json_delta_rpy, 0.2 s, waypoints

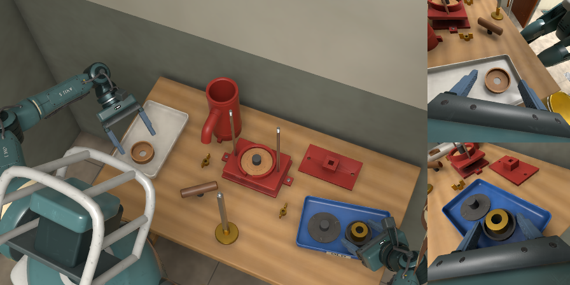R 530 -327 19, 27 74 -62, 94 -35 0, 76. L 422 305 51, -26 -74 -61, -94 33 0, 88. Base. Camera -92 -484 1532, 36 35 -86, 58 -81 -9

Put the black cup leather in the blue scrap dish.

{"right": {"position": {"x": 0.2, "y": 0.1, "z": -0.3}, "rotation": {"roll": -0.1, "pitch": 0.0, "yaw": 0.0}}, "left": {"position": {"x": -0.1, "y": 0.0, "z": -0.4}}, "base": {"forward": -0.1, "left": 0.0, "turn_left": 0.0}}
